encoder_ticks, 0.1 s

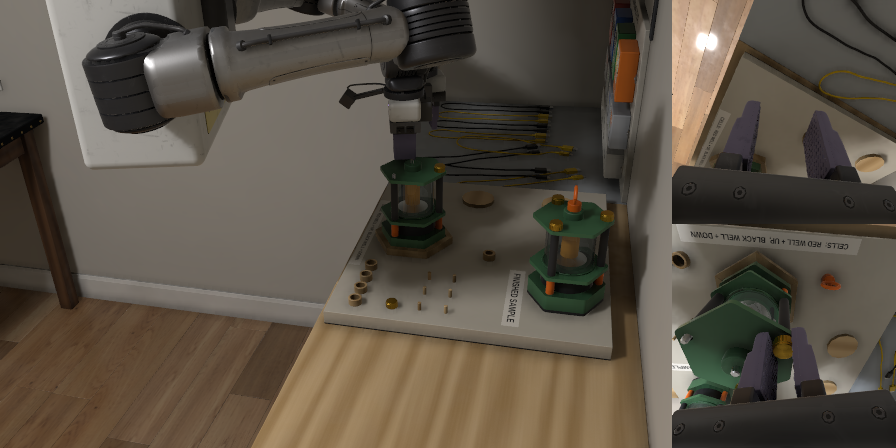R joints 97 -6 -112 97 95 -67 -80, 383 133 187, 0 0 -100, -1 100 0, 17. L joints 68 69 -84 117 76 -80 -34, 424 351 152, 0 0 -100, 99 12 0, 42. Torso joints 519. Base. Camera 339 -1117 728, -6 87 -48, 100 4 -6
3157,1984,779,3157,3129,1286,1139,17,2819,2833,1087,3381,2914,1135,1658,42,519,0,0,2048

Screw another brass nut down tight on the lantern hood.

3154,1978,767,3153,3126,1298,1483,11,2813,2832,1084,3377,2907,1142,1657,42,526,0,0,2048
